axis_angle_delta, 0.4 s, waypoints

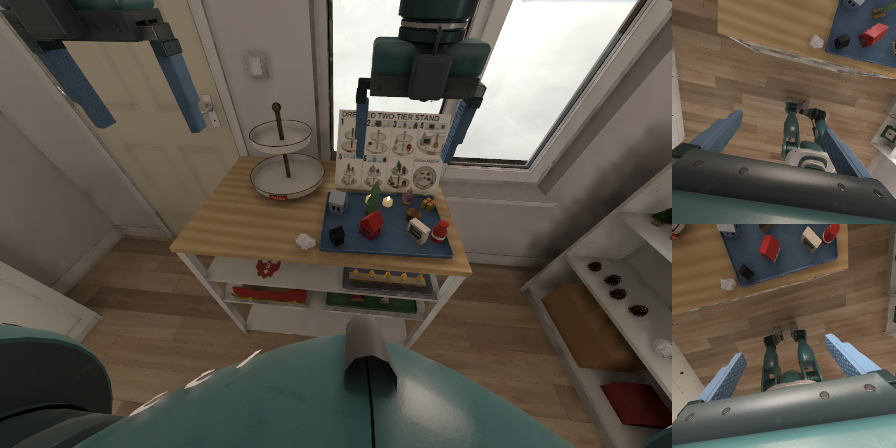R 413 -56 425, 0 0 -100, 0 -100 0, 110. L 360 260 477, 0 0 -100, 0 -100 0, 110. Base. Head 6 46. Camera 110 8 579, 69 7 -72, 11 -99 0

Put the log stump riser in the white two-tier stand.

right position: -0.1 0.0 0.0
left position: 0.0 0.0 0.0
base: 1.2 4.2 -6.3
head: 0.0 -0.2
